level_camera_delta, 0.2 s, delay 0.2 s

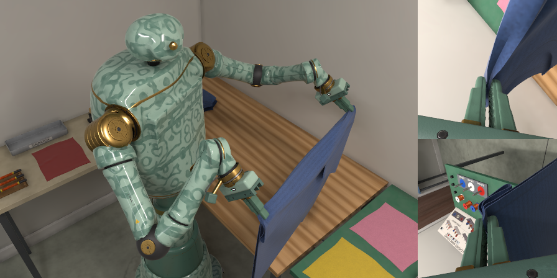R 129 772 619, 60 70 -38, -56 71 43, 4. L 499 773 1100, 73 67 -16, -56 71 42, 6. Base. Camera 1245, -1 64 77, 100 2 0

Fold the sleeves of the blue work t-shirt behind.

R500461500500500500497 L500460501500500500501 B500500500
